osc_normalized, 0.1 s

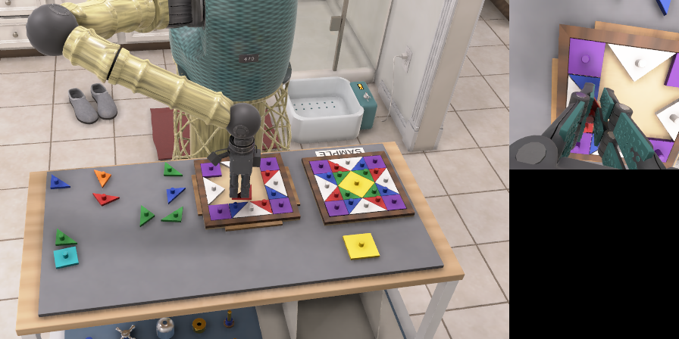R 629 -95 928, 0 0 -100, -99 16 0, 12. Base. Camera 1800 -341 2124, -71 17 -68, 18 98 6

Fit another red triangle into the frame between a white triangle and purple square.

[-0.042, -0.093, -0.021, 0.007, -0.005, 0.069, 1.00, 0.000, 0.000, 0.000]
